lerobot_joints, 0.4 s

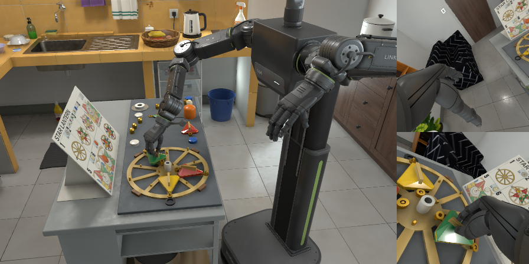R joints 67 39 -101 94 28 -40 65, 553 -109 62, 7 2 -100, 92 38 7, 3, tips 12 29 104, 20 46 105, 5 45 106, -9 35 47, -19 35 43. L joints 56 119 -39 124 105 -61 16, 358 432 426, 0 0 -100, -100 0 0, 81, tips 13 10 103, 18 -89 104, 3 -90 105, -11 -90 102, -24 -88 86. Torso joints 853. Base. Camera 810 972 830, -33 -79 -52, -92 38 0
{"right_j1.pos": 66.9, "right_j2.pos": 38.8, "right_j3.pos": -101.0, "right_j4.pos": 93.9, "right_j5.pos": 28.0, "right_j6.pos": -40.2, "right_j7.pos": 64.6, "right_grip.pos": 4, "right_thumb_x.pos": 12.5, "right_thumb_y.pos": 29.4, "right_thumb_z.pos": 104.5, "right_index_x.pos": 20.0, "right_index_y.pos": 45.7, "right_index_z.pos": 105.4, "right_middle_x.pos": 4.7, "right_middle_y.pos": 45.3, "right_middle_z.pos": 105.5, "right_ring_x.pos": -8.8, "right_ring_y.pos": 35.2, "right_ring_z.pos": 47.3, "right_little_x.pos": -18.5, "right_little_y.pos": 35.1, "right_little_z.pos": 42.6, "left_j1.pos": 55.7, "left_j2.pos": 119.0, "left_j3.pos": -38.9, "left_j4.pos": 124.3, "left_j5.pos": 104.9, "left_j6.pos": -61.1, "left_j7.pos": 16.1, "left_grip.pos": 100, "left_thumb_x.pos": 12.7, "left_thumb_y.pos": 10.4, "left_thumb_z.pos": 103.3, "left_index_x.pos": 17.7, "left_index_y.pos": -89.1, "left_index_z.pos": 104.2, "left_middle_x.pos": 3.3, "left_middle_y.pos": -89.5, "left_middle_z.pos": 105.2, "left_ring_x.pos": -10.5, "left_ring_y.pos": -90.1, "left_ring_z.pos": 102.1, "left_little_x.pos": -23.6, "left_little_y.pos": -87.9, "left_little_z.pos": 85.7, "t1.pos": 853.0, "forward.pos": 0.0, "left.pos": 0.0, "turn_left.pos": 0.0}

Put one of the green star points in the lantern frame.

{"right_j1.pos": 65.2, "right_j2.pos": 38.2, "right_j3.pos": -100.8, "right_j4.pos": 92.2, "right_j5.pos": 26.5, "right_j6.pos": -39.1, "right_j7.pos": 65.1, "right_grip.pos": 0, "right_thumb_x.pos": 13.7, "right_thumb_y.pos": 41.6, "right_thumb_z.pos": 100.6, "right_index_x.pos": 18.8, "right_index_y.pos": 40.8, "right_index_z.pos": 103.3, "right_middle_x.pos": 4.4, "right_middle_y.pos": 38.9, "right_middle_z.pos": 102.6, "right_ring_x.pos": -9.0, "right_ring_y.pos": 35.3, "right_ring_z.pos": 47.3, "right_little_x.pos": -18.3, "right_little_y.pos": 35.1, "right_little_z.pos": 42.5, "left_j1.pos": 55.7, "left_j2.pos": 119.0, "left_j3.pos": -38.9, "left_j4.pos": 124.3, "left_j5.pos": 104.9, "left_j6.pos": -61.1, "left_j7.pos": 16.1, "left_grip.pos": 100, "left_thumb_x.pos": 12.6, "left_thumb_y.pos": 10.3, "left_thumb_z.pos": 103.3, "left_index_x.pos": 17.8, "left_index_y.pos": -89.0, "left_index_z.pos": 104.3, "left_middle_x.pos": 3.3, "left_middle_y.pos": -89.5, "left_middle_z.pos": 105.2, "left_ring_x.pos": -10.6, "left_ring_y.pos": -90.1, "left_ring_z.pos": 102.1, "left_little_x.pos": -23.7, "left_little_y.pos": -87.9, "left_little_z.pos": 85.7, "t1.pos": 853.0, "forward.pos": -0.1, "left.pos": -0.1, "turn_left.pos": 0.0}
